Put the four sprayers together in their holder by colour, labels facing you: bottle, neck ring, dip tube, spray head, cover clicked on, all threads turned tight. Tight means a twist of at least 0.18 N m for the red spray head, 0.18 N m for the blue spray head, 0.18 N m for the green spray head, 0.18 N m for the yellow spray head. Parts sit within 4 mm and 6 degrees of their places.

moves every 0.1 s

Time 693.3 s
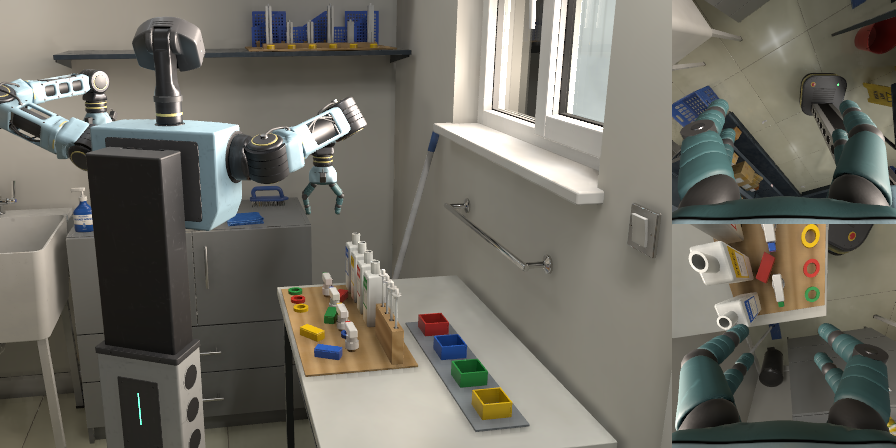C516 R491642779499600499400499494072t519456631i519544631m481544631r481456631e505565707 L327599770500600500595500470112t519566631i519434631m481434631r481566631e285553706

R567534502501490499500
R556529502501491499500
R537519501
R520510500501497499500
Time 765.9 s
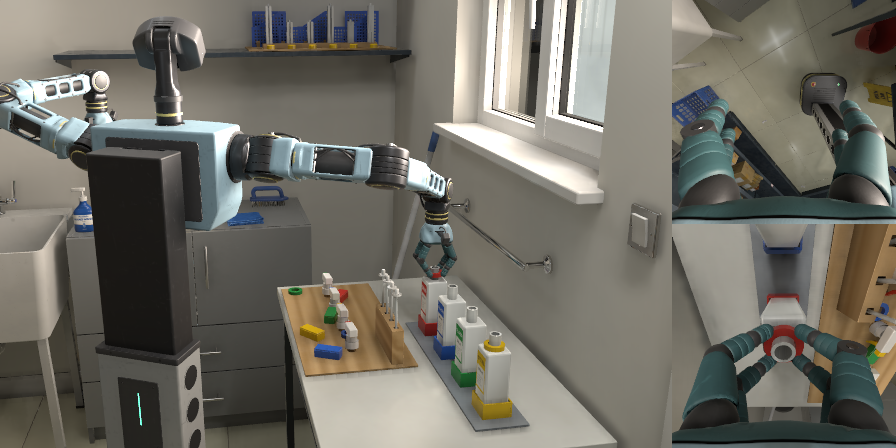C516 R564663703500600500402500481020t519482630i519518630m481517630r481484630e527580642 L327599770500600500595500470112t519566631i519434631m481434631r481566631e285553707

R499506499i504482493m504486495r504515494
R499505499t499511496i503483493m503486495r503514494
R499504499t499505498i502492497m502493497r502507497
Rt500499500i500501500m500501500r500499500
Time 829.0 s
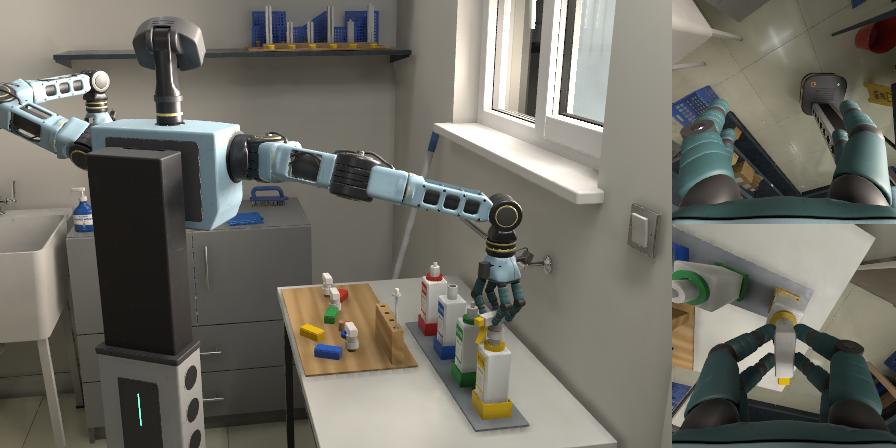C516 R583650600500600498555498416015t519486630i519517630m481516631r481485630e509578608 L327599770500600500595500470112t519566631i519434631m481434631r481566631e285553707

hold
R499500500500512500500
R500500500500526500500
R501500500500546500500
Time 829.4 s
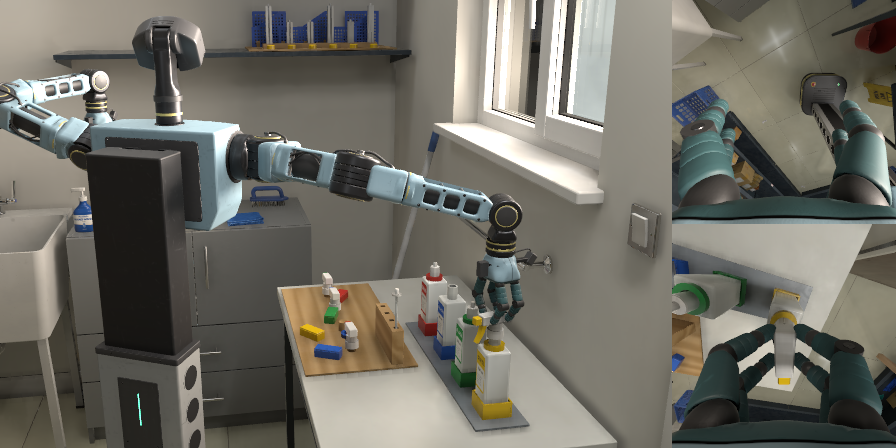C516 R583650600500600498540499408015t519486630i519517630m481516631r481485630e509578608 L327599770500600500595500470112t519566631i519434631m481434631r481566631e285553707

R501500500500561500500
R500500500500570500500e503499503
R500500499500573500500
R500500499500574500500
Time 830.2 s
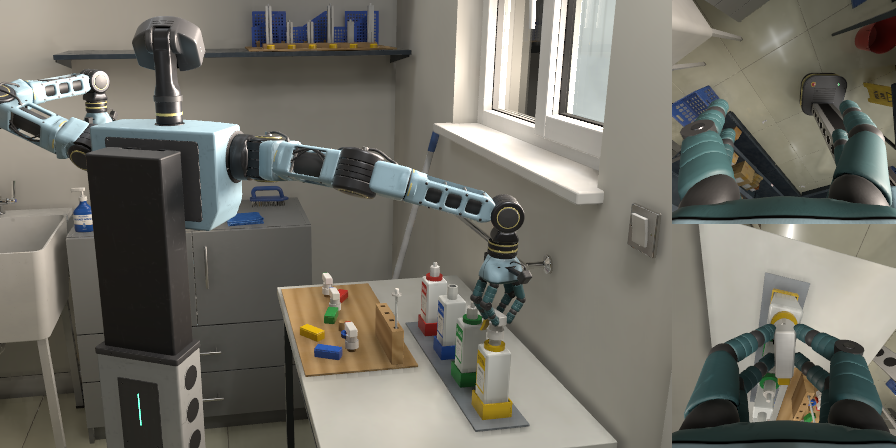C516 R584650600499600500404499470015t519486630i519517630m481516631r481485630e511576610 L327599770500600500595500470112t519566631i519434631m481434631r481566631e285554707

R499500500500574500500
R498500500500574500500e500497499
R498500500500574501500
R498500500500575501500
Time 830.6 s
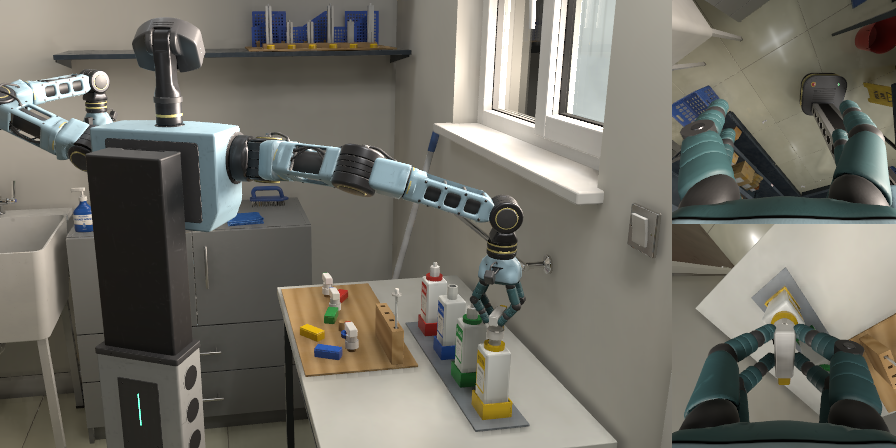C516 R583650600499600501416499554015t519486630i519517630m481516631r481485630e511575610 L327599770500600500595500470112t519566631i519434631m481434631r481566631e285554707

R499500500500573501500
R499500500500563500500e499495499
R498500500500549500500t500519491i500466479m500466478r500532481
R498500500500531500500t500507498i500487495m500487495r500512496
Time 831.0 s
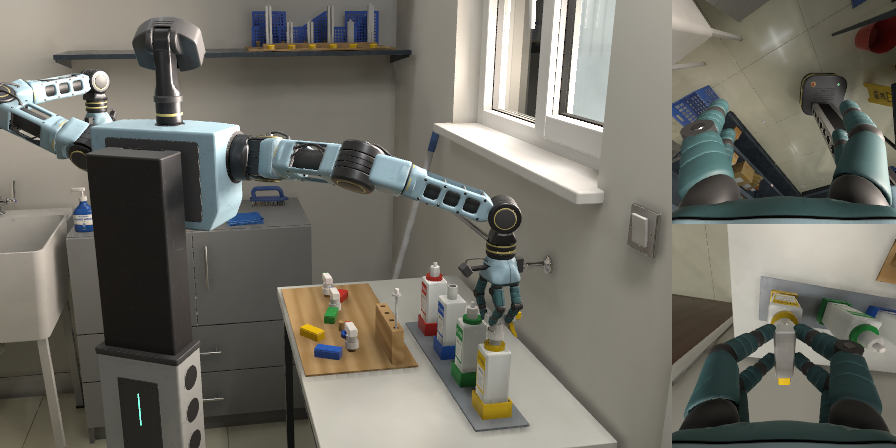C516 R583650600501600501471499596015t519485630i519517630m481516631r481485630e511573610 L327599770500600500595500470112t519566631i519434631m481434631r481566631e285554707

Rt500499500i500501500m500501500r500499500
Rt500497500i500503500m500503500r500497500
Rt500495500i500505500m500505500r500495500
Rt500493500i500506500m500506500r500493500
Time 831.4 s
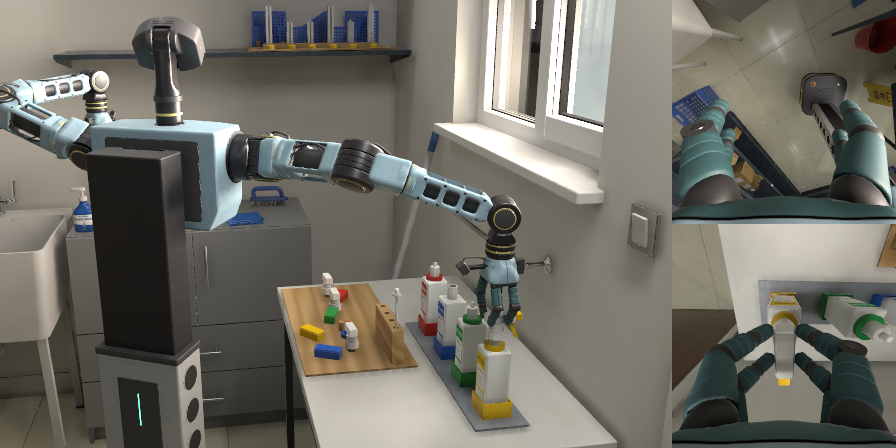C516 R583650600500600501479499598024t519481630i519521631m481520631r481481631e510573610 L327599770500600500595500470112t519566631i519434631m481434631r481566631e285554707

Rt500494500
Ri500502500
Rm500501500
R499495500500498500500
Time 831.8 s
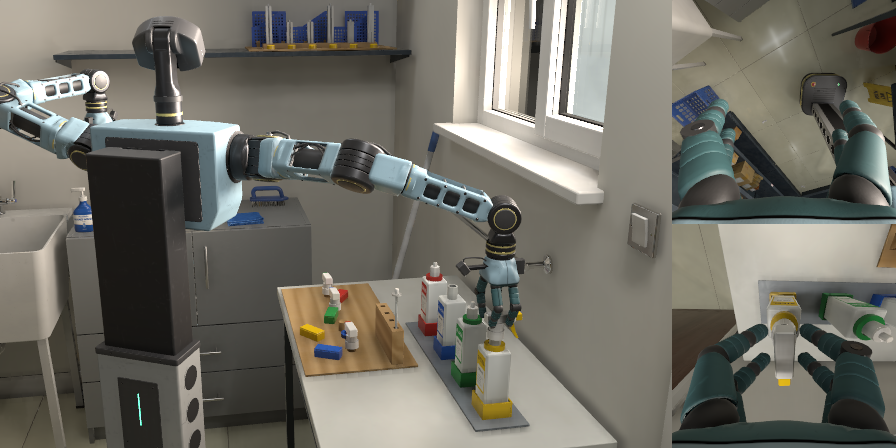C516 R583650600500600501478499598032t519476630i519524631m481524631r481476631e511573610 L327599770500600500595500470112t519566631i519434631m481434631r481566631e285554707

R500488500500495500500t500500501
R500483500500486500500
R500481500500475499500
R499485500500460499500
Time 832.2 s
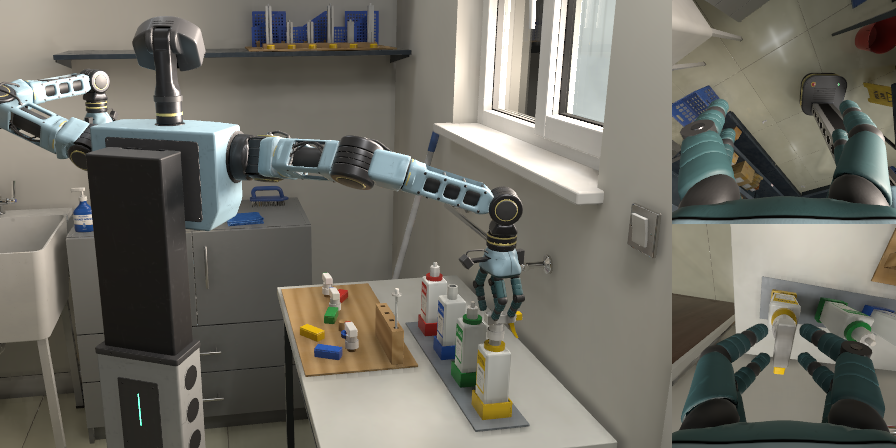C516 R583645600500600501460499592032t519476631i519524631m481524631r481476631e510571610 L327599770500600500595500470112t519566631i519434631m481434631r481566631e285554707

R499491500500446499500e496502496
R499496500500436499500e499505497
R499499500500431499500e498506497
R500499500499429499500
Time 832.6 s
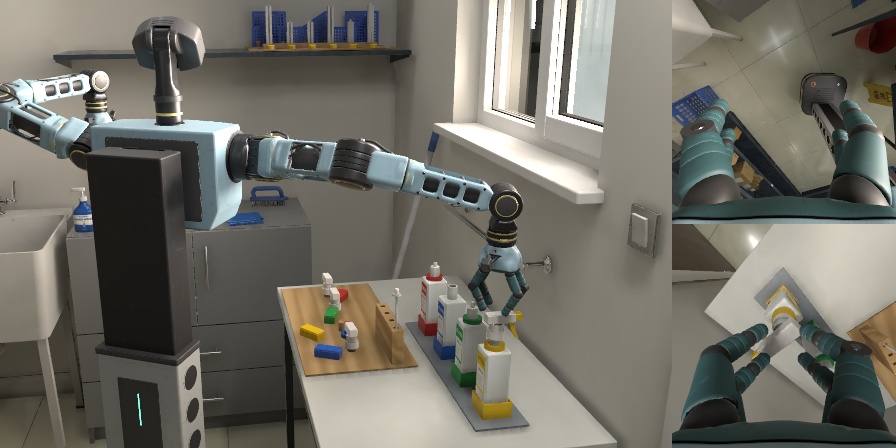C516 R583643600500600501409500541032t519476631i519524631m481524631r481476631e509572609 L327599770500600500595500470112t519566631i519434631m481434631r481566631e285553707

R499499501499429499500
R499499501499429499500
R499499501500429499500e500505498
R500499500500429499500
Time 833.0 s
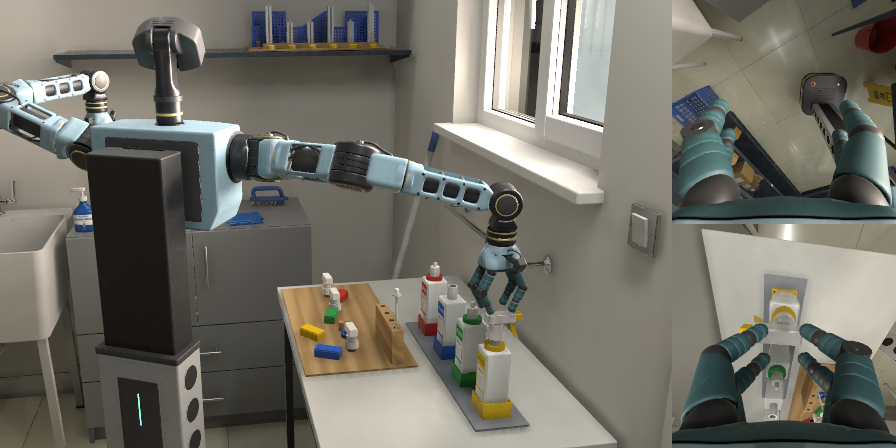C516 R583643600500600501408500460032t519476631i519524631m481524631r481476631e509573608 L327599770500600500595500470112t519566631i519434631m481434631r481566631e285554707

R500499500500429499500
R499500500499429499500
R499499500499429500500e498507498
R499502500500434500500
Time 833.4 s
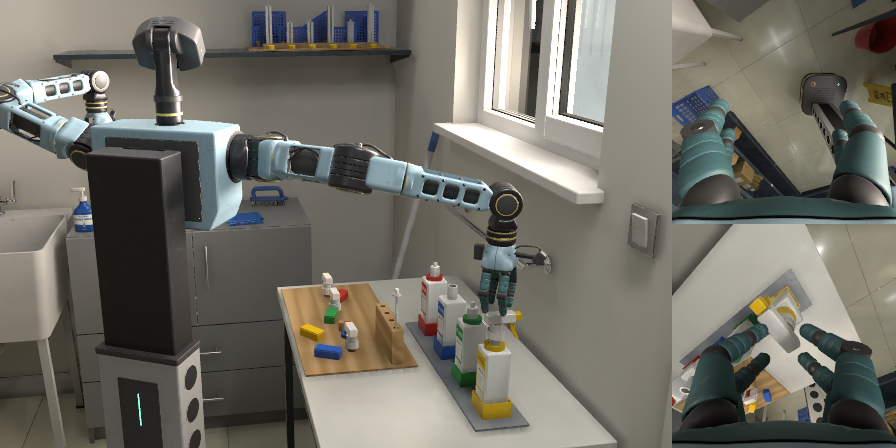C516 R583643600500600500468500405032t519476631i519524631m481524631r481476631e508574608 L327599770500600500595500470112t519566631i519434631m481434631r481566631e285554707

R500506500500444500500
R499512500500457500500t500506500i500496500m500495500r500504500
R500516500500471500500
R499515500500483500500t500506500i500496500m500495500
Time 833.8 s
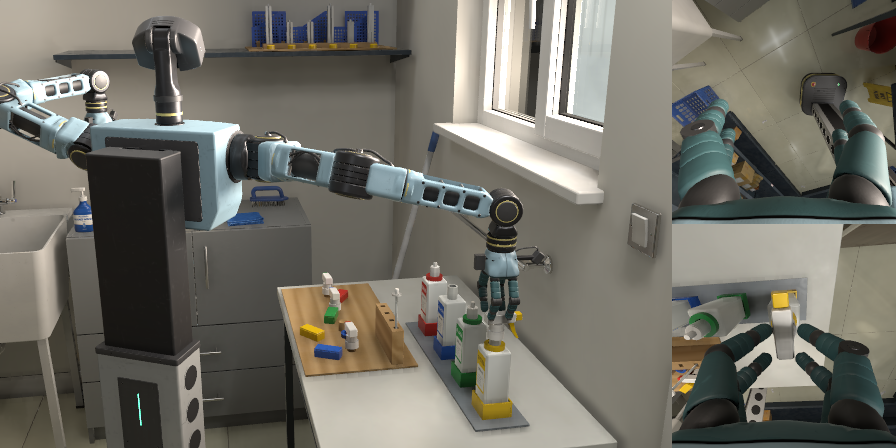C516 R583647600500600500516500401024t519481631i519521631m481520631r481479631e509577608 L327599770500600500595500470112t519566631i519434631m481434631r481566631e285553707

Rt500504500i500496501m500495500r500504501
R499504500500504500500i500496501r500504501
R499502500500518500500t500501500i500496500m500499500r500504500
R499502500500535500500t500510496i500487495m500487495r500512495
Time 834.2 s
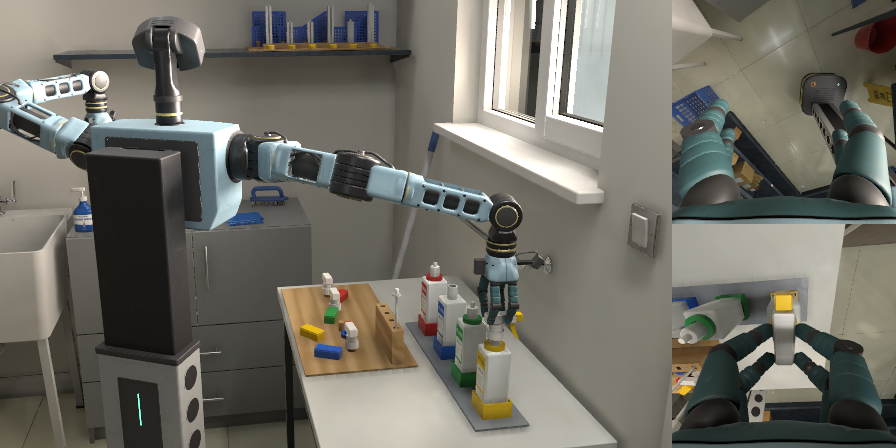C516 R583649600500600500509500400019t519483632i519518632m481518631r481482631e509578608 L327599770500600500595500470112t519566631i519434631m481434631r481566631e285553707

R499502500500550500500t500518492i500477489m500475489r500523489
R500501500500559500500t500517493i500479490m500477490r500520491
R500501500500564500500t500513495i500482492m500481492r500516493e501497501
R500501500500565500500i500484493m500482493r500514494
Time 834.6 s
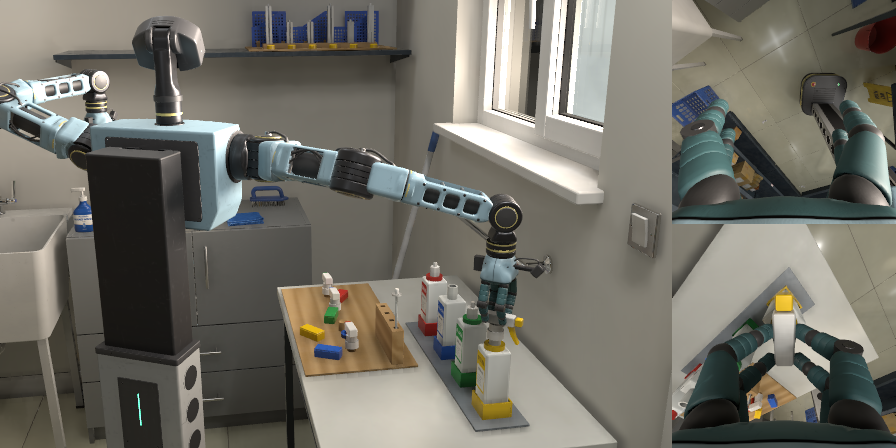C516 R583650600500600500444500417016t519484631i519517631m481517631r481484630e509577609 L327599770500600500595500470112t519566631i519434631m481434631r481566631e285553707

R499501500500566500500t500511495m500483493
R499501500500566500500t500511496i500485494r500513495e501498500
R499501500500566500500
R500501500500566500500t500512496i500483493m500482493r500515494
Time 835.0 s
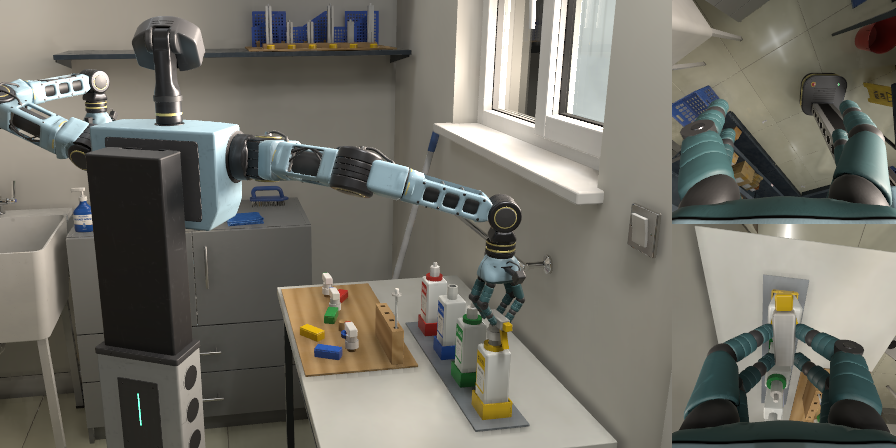C516 R583650600500600500402501480017t519484630i519517631m481517631r481484630e510576609 L327599770500600500595500470112t519566631i519434631m481434631r481566631e285554707

R500501500500566501500t500513495m500481492
R500501500500566501500e502498503
R500501500500566501500m500482492
R499501500500566500500
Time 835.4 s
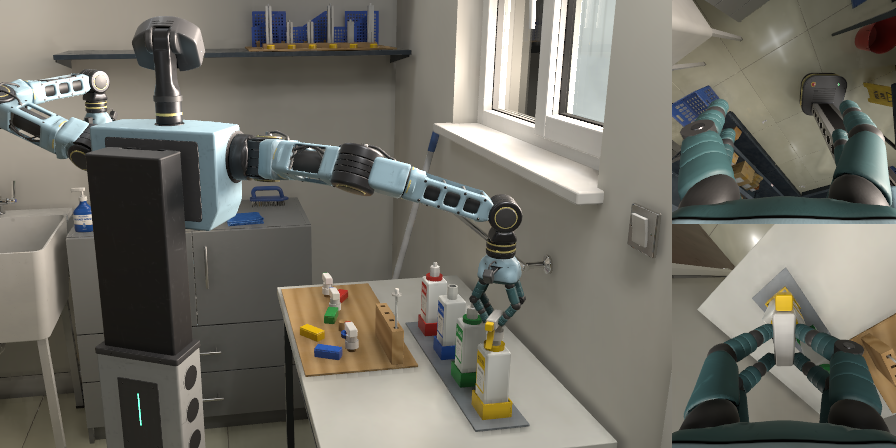C516 R583650600500600500416500554016t519484630i519517631m481517630r481484630e510574610 L327599770500600500595500470112t519566631i519434631m481434631r481566631e285554707

R499501500500566500500
R499500500500561500500e501498500
R499500500500552501500
R500500500500538501500t500507498i500491497m500490497r500508497
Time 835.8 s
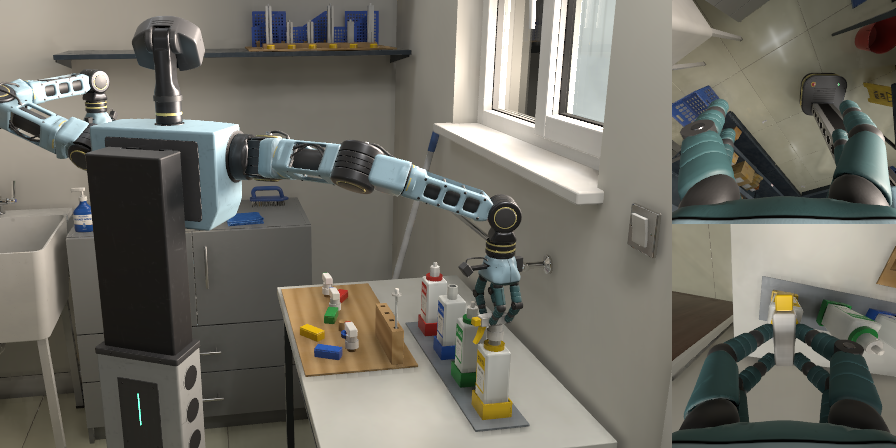C516 R583650600500600500469500595016t519484630i519517631m481517630r481484630e510573610 L327599770500600500595500470112t519566631i519434631m481434631r481566631e285553707

R500501500500522500500t500499500i500499500m500499500r500499500
Rt500498500i500502500m500502500r500498500
Rt500496500i500504500m500504500r500496500
R499500500t500495500i500506500m500506500r500495500
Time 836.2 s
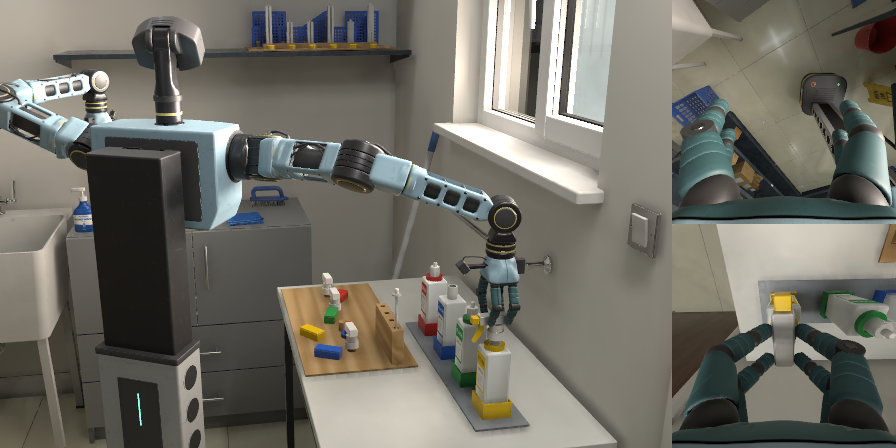C516 R583650600500600500482500598023t519481631i519519631m481519631r481481630e511573610 L327599770500600500595500470112t519566631i519434631m481434631r481566631e285553707

Rt500494500i500506500m500506500r500494500
Rt500496500i500504500m500504500r500496500
hold
R499498500
R499492500500496500500
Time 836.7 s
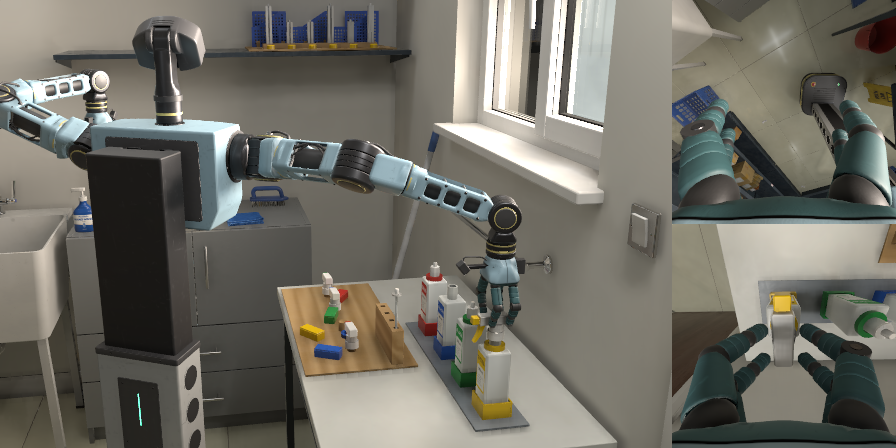C516 R583650600500600500482500598032t519476631i519524631m481524631r481476630e511573610 L327599770500600500595500470112t519566631i519434631m481434631r481566631e285553707

R499485500500491500500
R499482500500480500500
R499483500500468500500
R499488500500452500500
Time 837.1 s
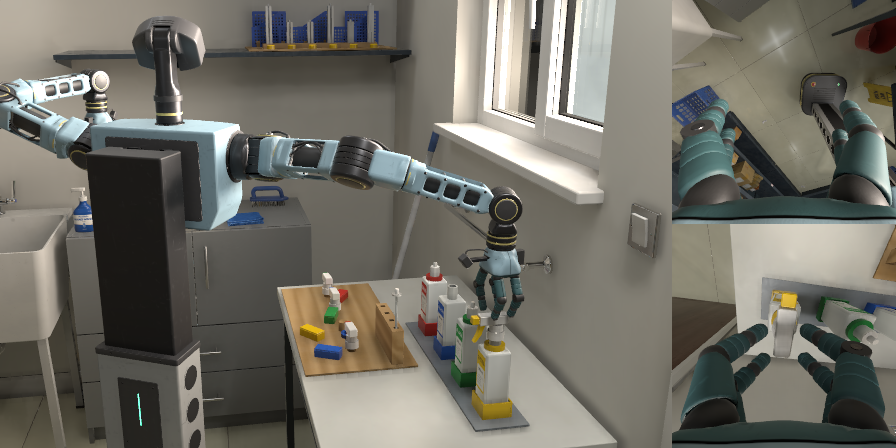C516 R583645600500600500463500593032t519476631i519524631m481524631r481476630e510571610 L327599770500600500595500470112t519566631i519434631m481434631r481566631e285553707

R499494500500440500500
R499498500500433500500e498506497
R500500500500430500500
R500500500500429500500
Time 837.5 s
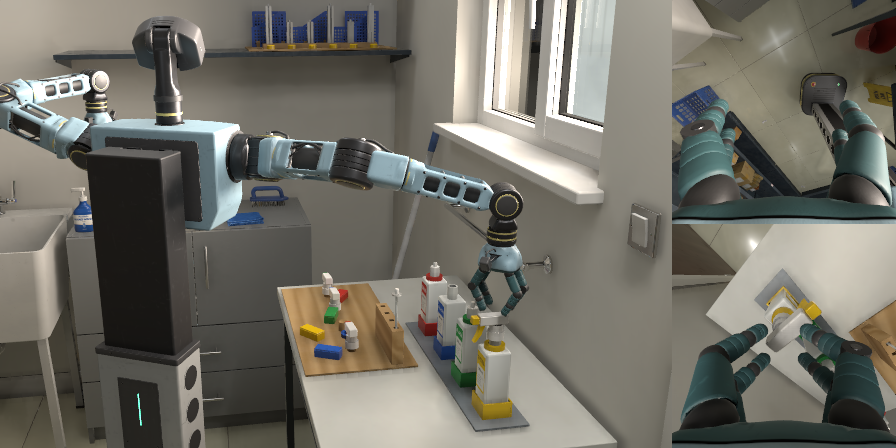C516 R583644600500600500410500544032t519476631i519524631m481524631r481476630e509572609 L327599770500600500595500470112t519566631i519434631m481434631r481566631e285553707

R499499500500428500500
R499499500500428499500
R499499500500428499500e498507496
R499500500500429499500
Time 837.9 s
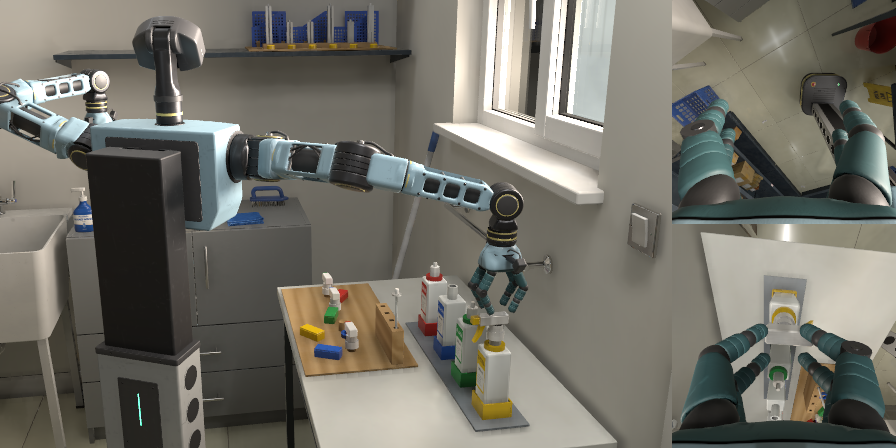C516 R583644600500600500407500462032t519476631i519524631m481524631r481476630e509573608 L327599770500600500595500470112t519566631i519434631m481434631r481566631e285553707

R499500500500429500500
R499500500500429500500
R500500500500430500500
R500504500500438500500
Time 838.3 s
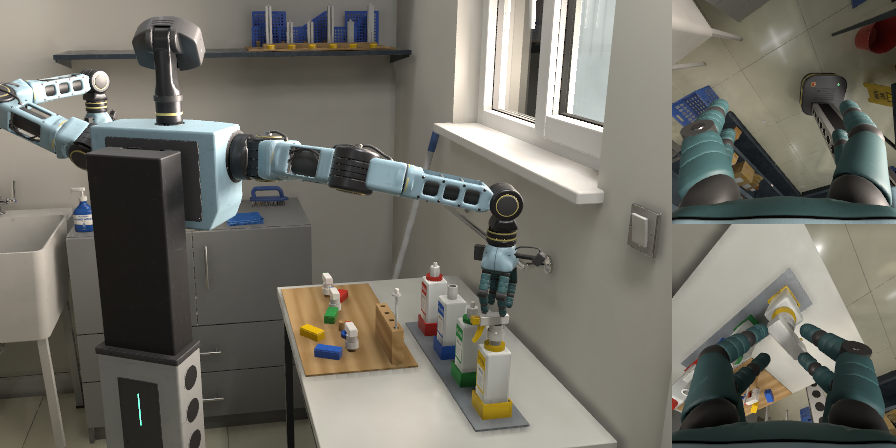C516 R583644600500600500465500406032t519476631i519524631m481524631r481476630e508575608 L327599770500600500595500470112t519566631i519434631m481434631r481566631e285553707

R499509500500449500500t500504500i500495500m500496500r500504500
R499514500500464500500
R499517500500477500500t500504500m500496500
R499512500t500504500i500496500m500496500r500503500
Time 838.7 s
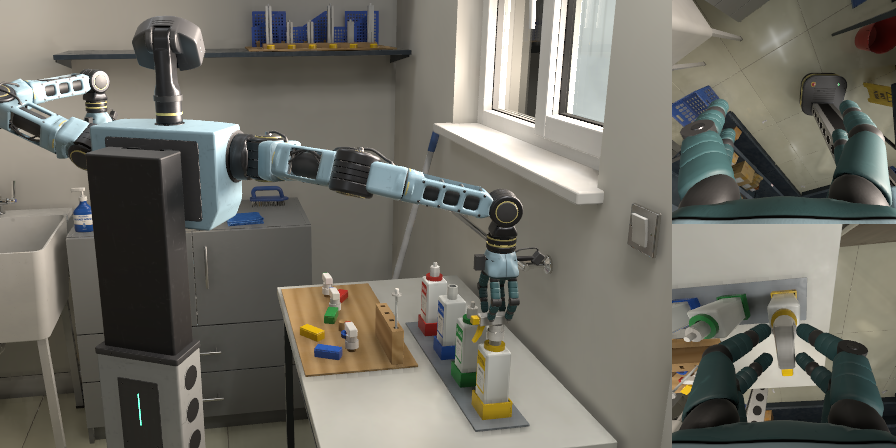C516 R583648600500600500515500401024t519480631i519520631m481521631r481479630e509577608 L327599770500600500595500470112t519566631i519434631m481434631r481566631e285553707

R499507500500497500500t500504500i500496500m500496500r500503500
R499502500500511500500m500496500r500503500e500503499
R499502500500525500500t500499500i500500501m500499500r500501501
R500501500500543500500t500509497i500486495m500486495r500513496
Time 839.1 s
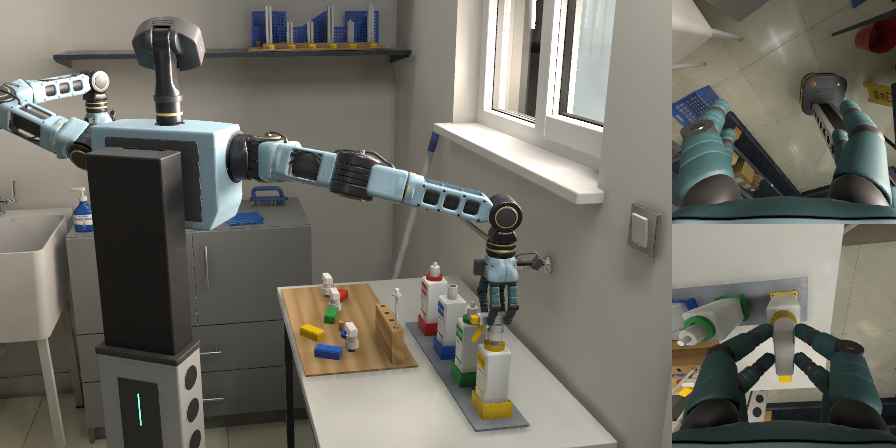C516 R583650600500600500507500400020t519482631i519518631m481518631r481482631e509578609 L327599770500600500595500470112t519566631i519434631m481434631r481566631e285554707

R500501500500555500500t500519492i500472486m500472487r500526488
R500501500500562500500t500523489i500468481m500468482r500531483e500499500
R499500500500565500500t500520491i500471484m500471485r500527485
R499500500500565500500t500517492i500474486m500474486r500525487
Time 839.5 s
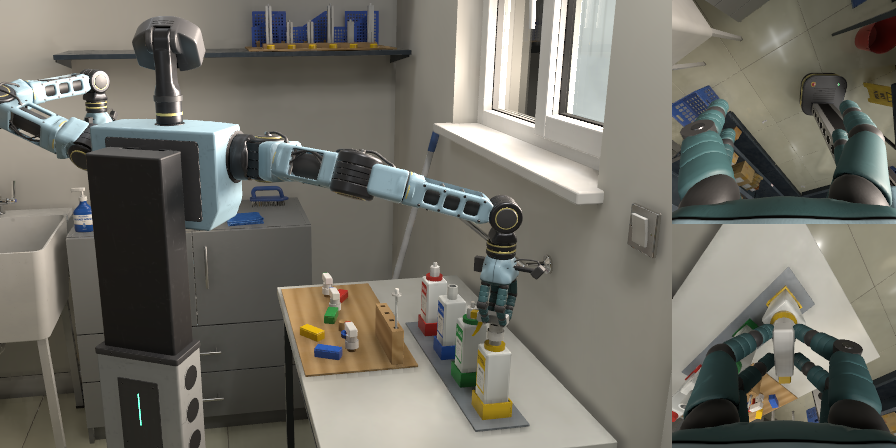C516 R583650600500600500443500418016t519484630i519516630m481516630r481484630e510577609 L327599770500600500595500470112t519566631i519434631m481434631r481566631e285553707

R499500500500566500500t500516493i500475487m500475487r500523488
R500500500499565500500i500476488m500476488r500522489
R499500500499566500500e501496501
R499500500500566500500
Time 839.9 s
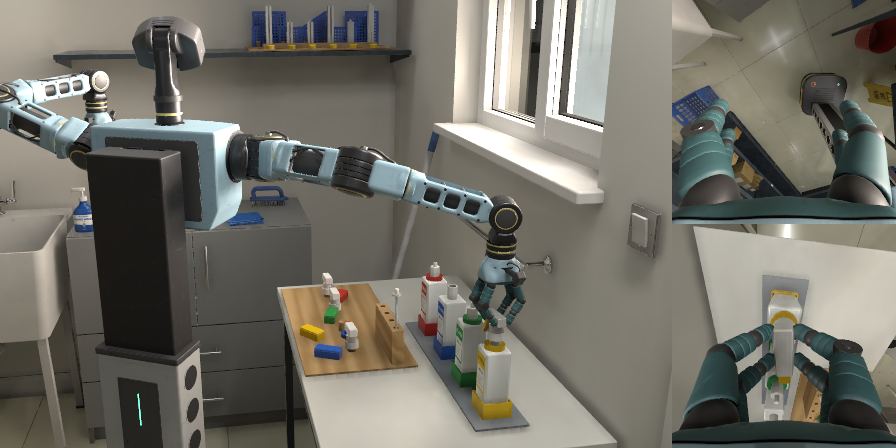C516 R583650600500600500402500480016t519484630i519516630m481516630r481484630e510576610 L327599770500600500595500470112t519566631i519434631m481434631r481566631e285553707

R499500500500566500500
R499500500500566500500e501497501
R500500500500565500500
R499500500500565500500
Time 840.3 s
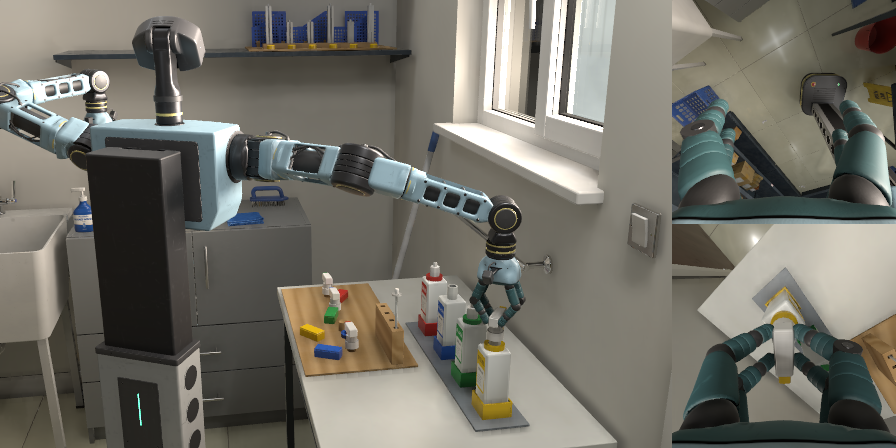C516 R583650600500600500416500554016t519484630i519516630m481516630r481484630e510574610 L327599770500600500595500470112t519566631i519434631m481434631r481566631e285554707

R499500500500564500500
R499500500500557501500e501499502
R499500500500546501500t500512496i500482492m500482492r500517493
R499500500500529501500t500504499i500494498m500494498r500506498
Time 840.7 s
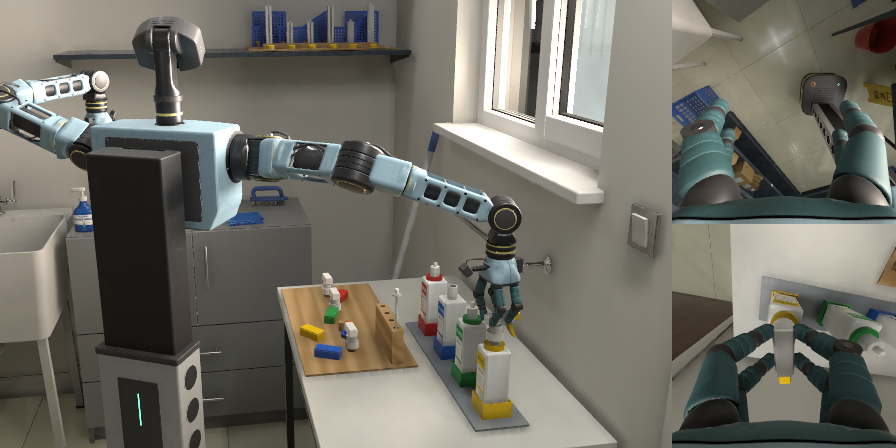C516 R583650600500600500469500595016t519484630i519516630m481516630r481484630e511573610 L327599770500600500595500470112t519566631i519434631m481434631r481566631e285554707

R499500500500515500500t500499500i500501500m500501500r500499500
Rt500497500i500503500m500503500r500497500
Rt500495500i500504500m500504500r500495500
hold
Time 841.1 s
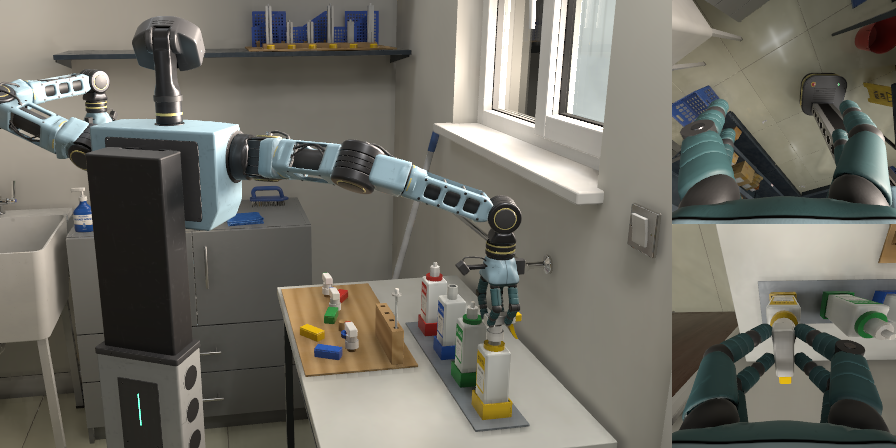C516 R583650600500600500482500598022t519480630i519519631m481519631r481481630e511573610 L327599770500600500595500470112t519566631i519434631m481434631r481566631e285554707

hold
Ri500503500m500502500r500498500
Rt500499500i500503500m500502500r500498500
R499495500500498500500m500502500
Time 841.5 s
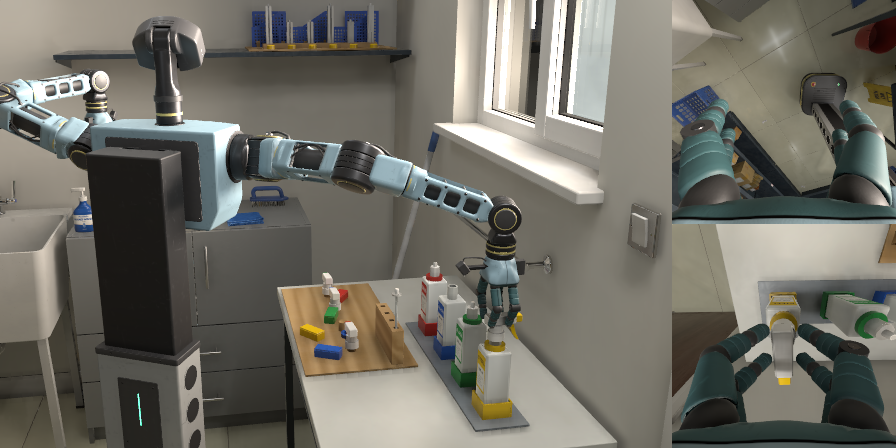C516 R583651600500600500482500598029t519477630i519522631m481522631r481478630e511573610 L327599770500600500595500470112t519566631i519434631m481434631r481566631e285554707

R500488500500494500500t500499500i500502500r500498500
R500483500500486500500r500499500
R499481500500474500500r500499501
R499485500500460500500m500501500
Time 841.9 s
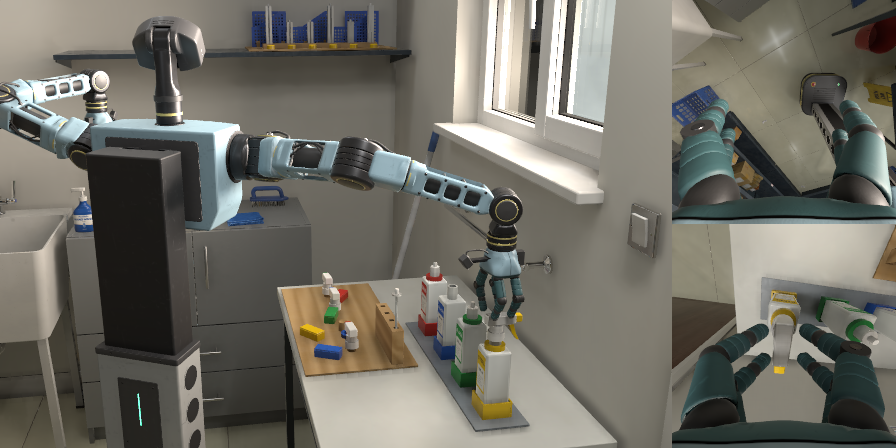C516 R583645600500600500463500593031t519477631i519524631m481523631r481476631e510571610 L327599770500600500595500470112t519566631i519434631m481434631r481566631e285554707

R499491499500445500500
R499497500500435500500
R499499500500430500500e498506497
R499500500500429499500
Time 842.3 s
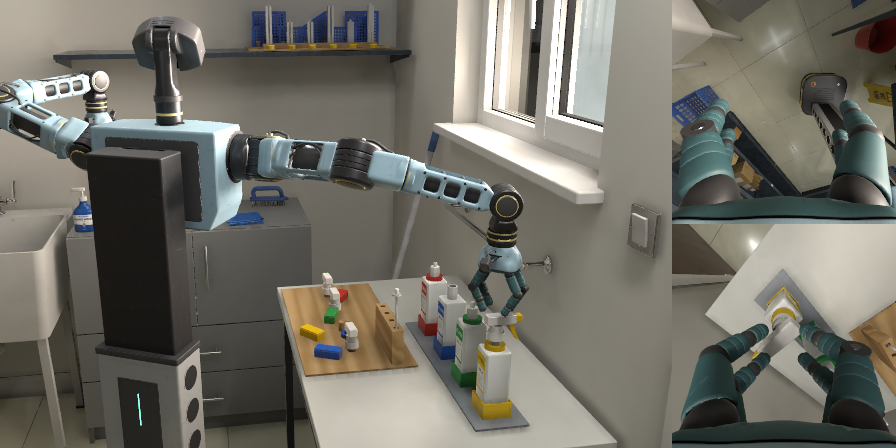C516 R583644600500600500410500543031t519477631i519524631m481524631r481476631e509571609 L327599770500600500595500470112t519566631i519434631m481434631r481566631e285554707

R499499500500428500500
R499499500500428500500
R499499500500428500500
R500500500501428500500e499507499
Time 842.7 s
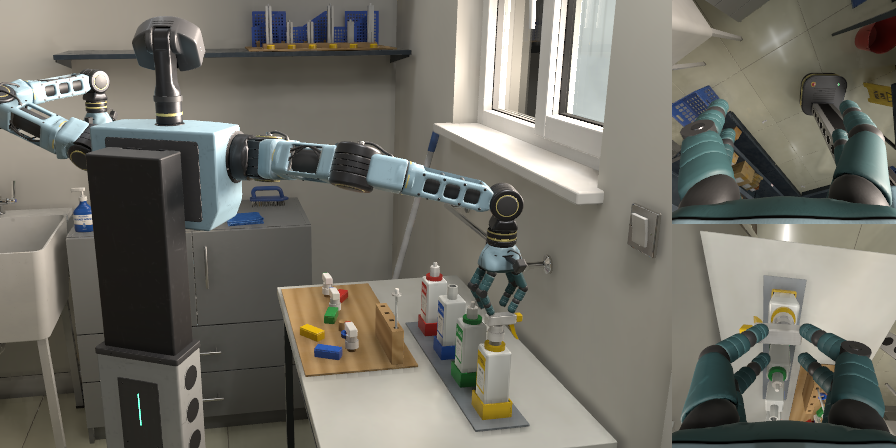C516 R583644600500600500408500461031t519477631i519524631m481524631r481476631e509573609 L327599770500600500595500470112t519566631i519434631m481434631r481566631e285554707

R500500500501428500500
R499500500500428499500
R499500500500428499500
R499502500500433499500
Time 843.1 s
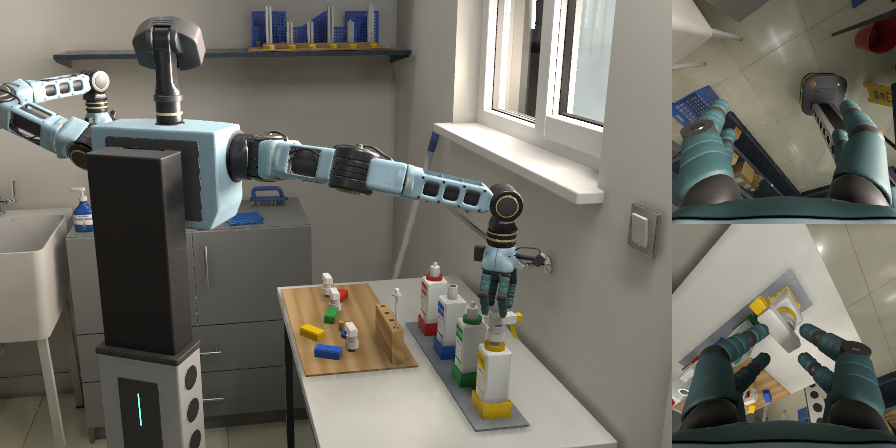C516 R583644600500600500468500405031t519477631i519524631m481524631r481476631e508575608 L327599770500600500595500470112t519566631i519434631m481434631r481566631e285553707

R499506500500442500500
R500512500500457500500t500504500i500495500m500496500r500505500e501510501
R500516500500471500500
R500515500500484500500t500504501r500505500
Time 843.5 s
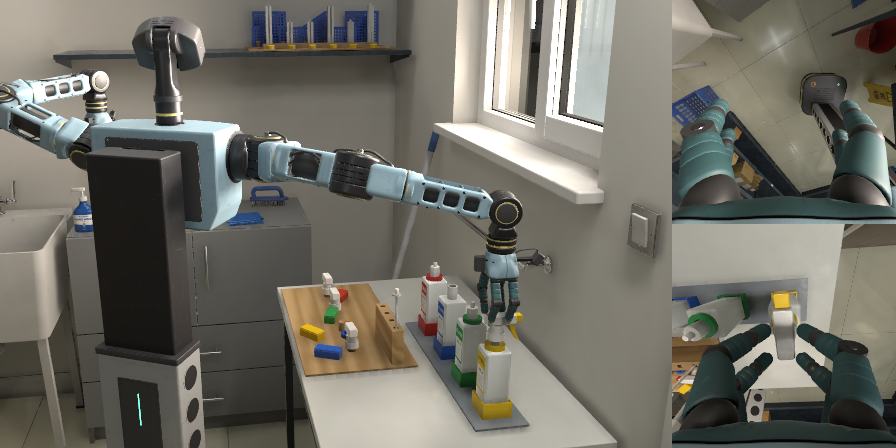C516 R583648600500600500517500401024t519480631i519520631m481521631r481480631e509577608 L327599770500600500595500470112t519566631i519434631m481434631r481566631e285554707

R499509500500492500500t500504501i500495501m500496501r500505500
R499504500500504500500t500504500i500496500m500496500
R499502500500518500500m500496500
R499502500500535500500t500507497i500490496m500491496r500510496
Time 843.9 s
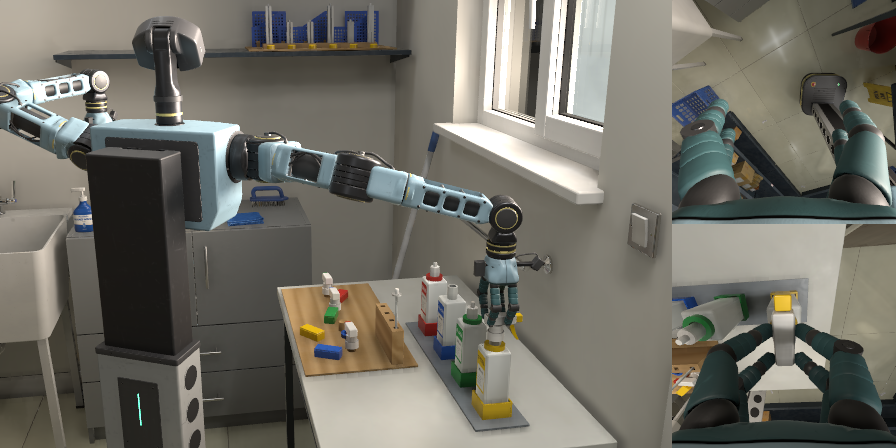C516 R583650600500600500509500400019t519483631i519518631m481519631r481483631e509578609 L327599770500600500595500470112t519566631i519434631m481434631r481566631e285554707

R499501500500549500500t500513495i500481492m500481493r500519492
R499501500500559500500t500514494i500479490m500479491r500521490
R499500500500564500500t500512495i500480491m500481492r500519492e501499499
R499500500500566500500
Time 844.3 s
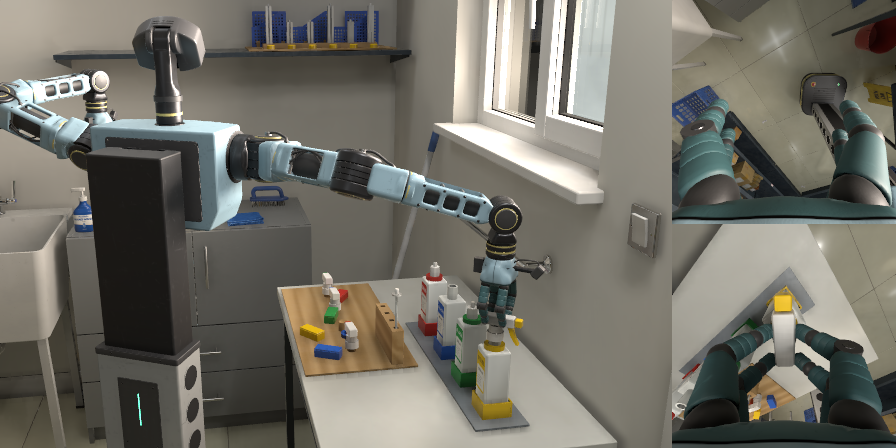C516 R583650600500600500445500417016t519484630i519516631m481517630r481485630e509577609 L327599770500600500595500470112t519566631i519434631m481434631r481566631e285554707

R500500500500566500500t500512495i500480491m500480491r500519491
R499500500500566500500t500513495i500479491r500520491
R500500500500566500500
R499500500500567500500e501498500
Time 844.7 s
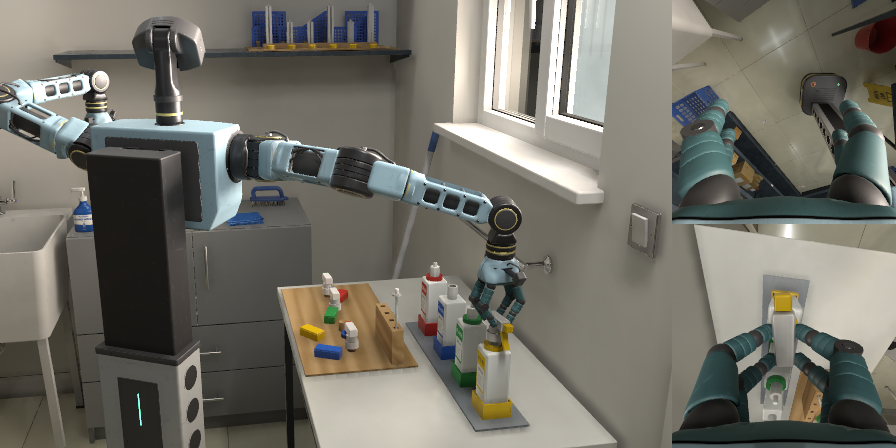C516 R583651600500600500402500479016t519484630i519516631m481517630r481485630e510576609 L327599770500600500595500470112t519566631i519434631m481434631r481566631e285554707

R499500500500567500500
R499500500500566500500
R499500500500566501500
R500500500500566501500
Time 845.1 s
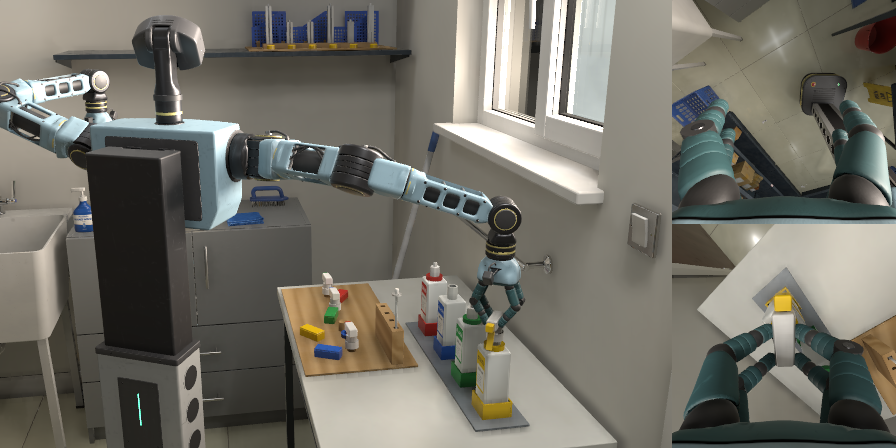C516 R583651600500600500416500554016t519484630i519516631m481517630r481485630e510575609 L327599770500600500595500470112t519566631i519434631m481434631r481566631e285553707

R500500500500566501500e502497504
R499500500500561500500
R499500500500552500500
R499500500500538500500t500507498i500489496m500489496r500511496
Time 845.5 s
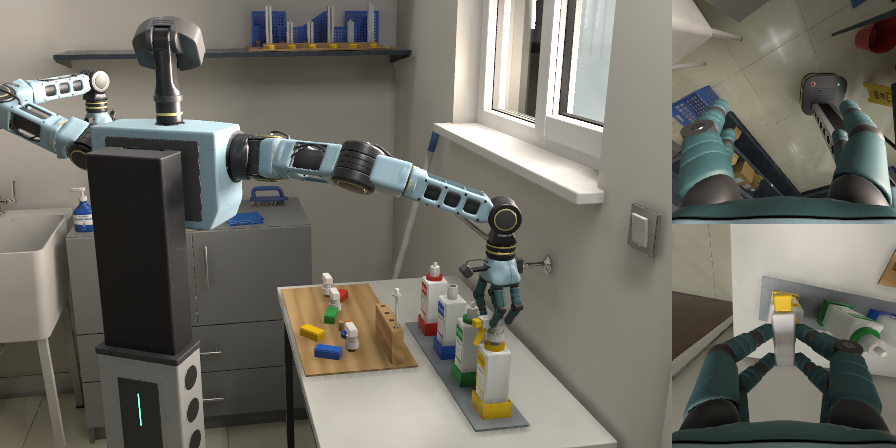C516 R583651600500600500469500595016t519484630i519516631m481517630r481485630e511573610 L327599770500600500595500470112t519566631i519434631m481434631r481566631e285553707

R499500500500522500500t500499500i500499500m500500501r500500499
Rt500498500i500502500m500502500r500498500
Rt500496500i500504500m500504500r500496500
Rt500495500i500506500m500505500r500494501
